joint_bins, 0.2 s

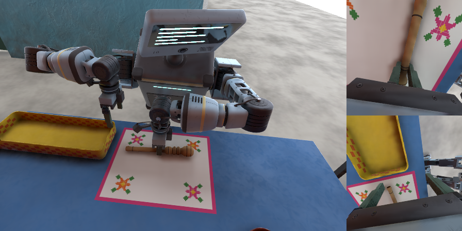R joints 152 57 -91 136 -63 94 -10, 342 -218 110, 1 0 -100, -100 0 -1, 110. L joints 134 12 -93 105 99 -86 5, 422 -20 18, 1 -1 -100, -100 -4 -1, 19. Torso joints 308. Base. Camera 886 40 608, -76 -3 -65, -9 99 6

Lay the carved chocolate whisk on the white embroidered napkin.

128 128 128 128 128 128 128 168 128 128 128 128 128 128 128 137 128 128 128 128
